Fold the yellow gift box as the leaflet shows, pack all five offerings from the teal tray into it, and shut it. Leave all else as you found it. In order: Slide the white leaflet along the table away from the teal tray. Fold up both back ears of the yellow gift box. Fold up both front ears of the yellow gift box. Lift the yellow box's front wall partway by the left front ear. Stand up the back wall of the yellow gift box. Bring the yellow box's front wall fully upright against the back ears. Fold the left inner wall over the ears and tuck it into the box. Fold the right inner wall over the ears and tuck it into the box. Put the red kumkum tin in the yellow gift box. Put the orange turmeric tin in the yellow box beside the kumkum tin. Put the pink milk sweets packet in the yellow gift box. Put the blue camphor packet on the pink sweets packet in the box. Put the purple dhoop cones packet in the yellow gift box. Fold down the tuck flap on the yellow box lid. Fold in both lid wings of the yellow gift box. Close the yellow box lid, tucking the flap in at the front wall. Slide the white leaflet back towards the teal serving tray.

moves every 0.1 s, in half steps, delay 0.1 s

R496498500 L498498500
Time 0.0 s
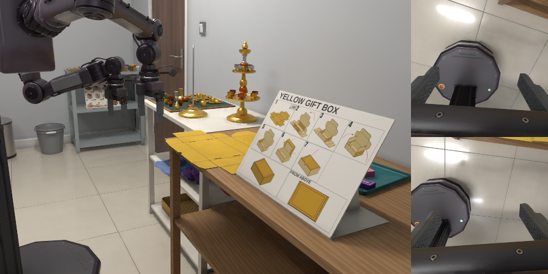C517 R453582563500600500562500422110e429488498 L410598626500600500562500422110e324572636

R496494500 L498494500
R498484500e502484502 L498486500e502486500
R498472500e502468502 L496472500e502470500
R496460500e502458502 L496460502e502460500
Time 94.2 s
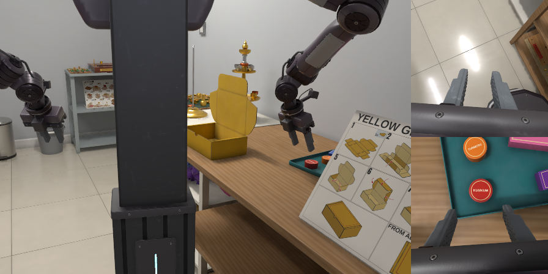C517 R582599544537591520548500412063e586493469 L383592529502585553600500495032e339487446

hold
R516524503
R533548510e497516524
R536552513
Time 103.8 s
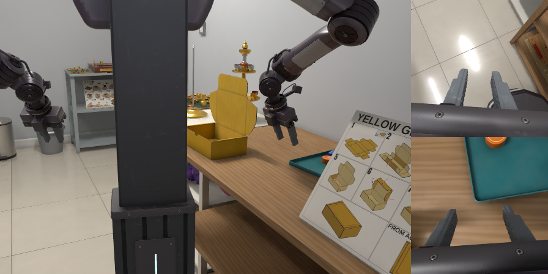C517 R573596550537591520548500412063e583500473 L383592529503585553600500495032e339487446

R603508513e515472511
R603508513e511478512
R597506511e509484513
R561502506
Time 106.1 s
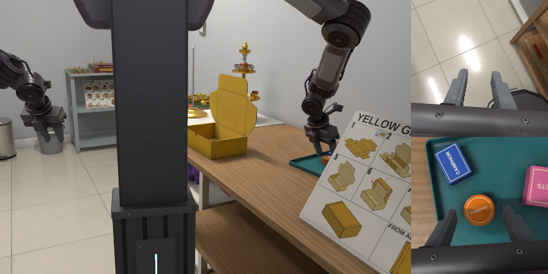C517 R608613558537591520548500412063e583502482 L383592529502585553600500495032e339487446

R510516503
R504506501
hold
hold
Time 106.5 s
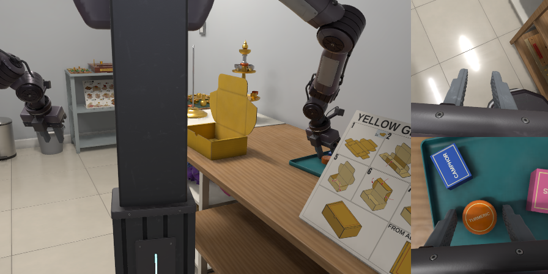C517 R610616559537591520548500412063e581505484 L383592529502585553600500495032e339487446

R499498498500500500495
hold
hold
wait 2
R501498498500500500495
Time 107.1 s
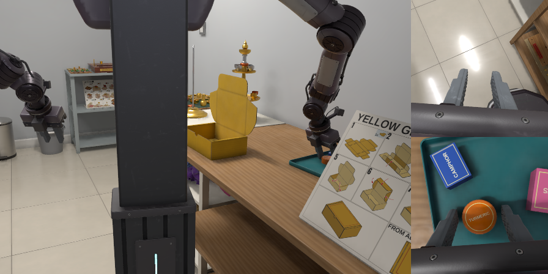C517 R610616559537591520548500412058e581505484 L383592529502585553600500495032e339487446

hold
R499498498501500498495
hold
R499498498500500500495
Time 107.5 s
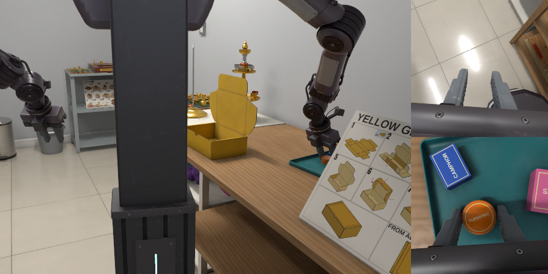C517 R610616559537591520548500412048e581505484 L383592529502585553600500495032e339487446

hold
R501498498500500500495
hold
hold
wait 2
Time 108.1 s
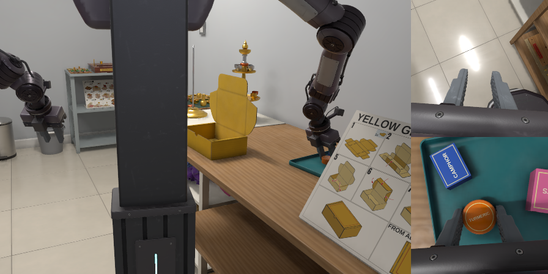C517 R610616559537591520548500412044e581505484 L383592529502585553600500495032e339487446

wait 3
R500496500
hold
hold
R499498498
R497494497
R492468493
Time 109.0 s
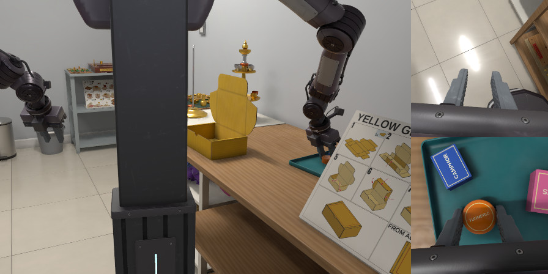C517 R610615559537591520548500412044e581505484 L383592529502585553600500495032e339487446

R481440486e529452480
R459428477
R436430470
R416448472
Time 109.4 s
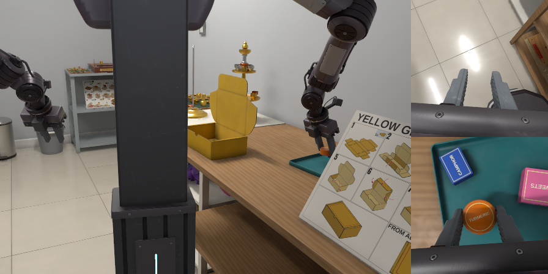C517 R605605557537591520548500412044e586496480 L383592529502585553600500495032e339487446

R406468478500500500500e501496482
R399482482e493512488
R395488482e486526490
R392490484e481536492
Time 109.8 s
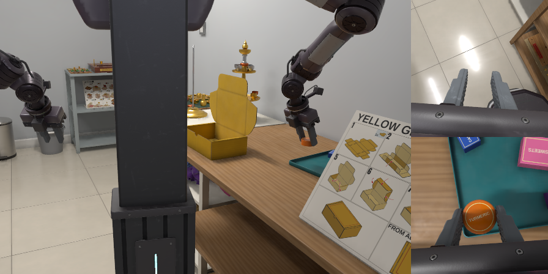C517 R585597552537591520548500413044e587494475 L383592529502585553600500495032e339487446

R394490484
R394490484
R394490484
R395490487
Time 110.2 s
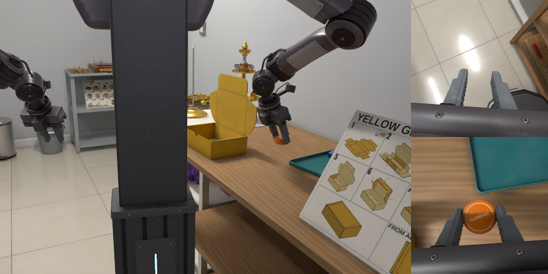C517 R562595548537591520548500412044e581503473 L383592529502585553600500495032e339487446

R399492494
R408494514
R417496533
R427498555
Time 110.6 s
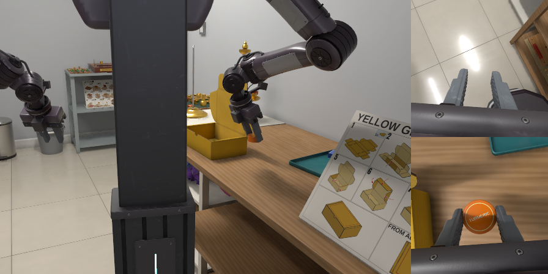C517 R540593548537591520548500412044e571516473 L383592529502585553600500495032e339487446

R433500574
R439500584
R440500586
R440500586
